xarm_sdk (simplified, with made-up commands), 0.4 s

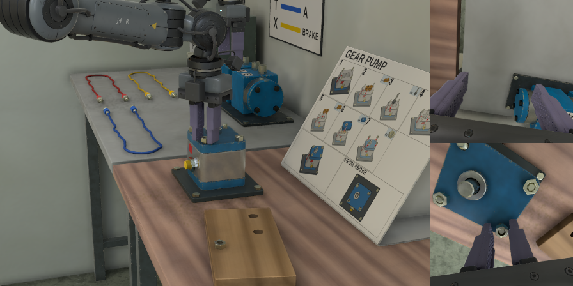R 306 -84 123, 0 0 -100, 65 -76 0, 25. L 479 282 215, 0 0 -100, 0 100 0, 94. Base. Camera -37 -1259 500, 28 91 -31, 96 -29 0
right.set_servo_cartesian([305.9, -84.3, 123.0, 179.9, 0.0, 40.8])
right.set_gripper_position(225)
left.set_servo_cartesian([479.0, 282.2, 214.7, -180.0, 0.0, -180.0])
left.set_gripper_position(850)
base.move(0.0, 0.0, 0.0)

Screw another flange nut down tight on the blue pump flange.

right.set_servo_cartesian([305.4, -84.0, 122.9, 179.9, 0.1, 91.8])
base.move(-0.2, -0.2, 0.0)
